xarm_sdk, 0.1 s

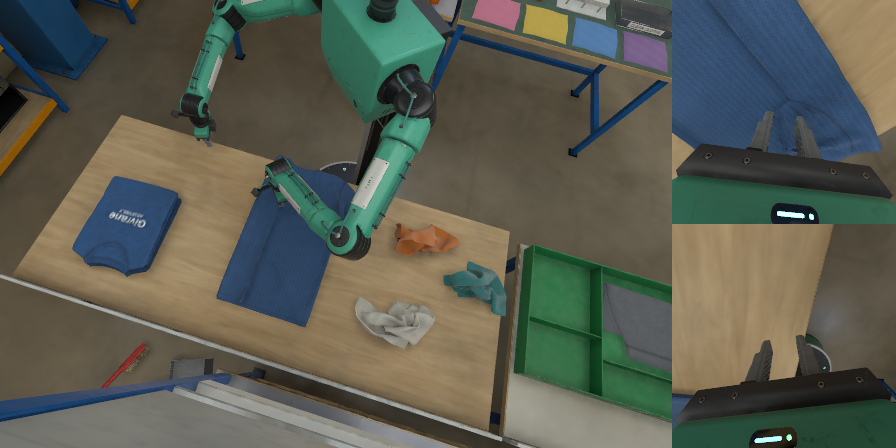R 587 -268 913, -1 -3 -100, -44 -90 3, 33. L 450 109 916, 6 0 -100, -10 -100 0, 30. Base. Camera 621 676 2123, -24 -29 -93, -87 48 8
right.set_servo_cartesian([586.8, -268.3, 912.5, 178.1, 0.0, -26.2])
right.set_gripper_position(255)
left.set_servo_cartesian([450.5, 108.6, 916.1, -179.8, -3.4, -5.6])
left.set_gripper_position(229)
base.move(0.0, 0.0, 0.0)

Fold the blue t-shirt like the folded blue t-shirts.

right.set_servo_cartesian([569.8, -244.0, 911.4, 180.8, 4.1, -22.1])
left.set_servo_cartesian([463.7, 139.8, 916.1, -178.0, -4.9, 2.3])
left.set_gripper_position(252)
base.move(0.0, 0.1, 0.0)
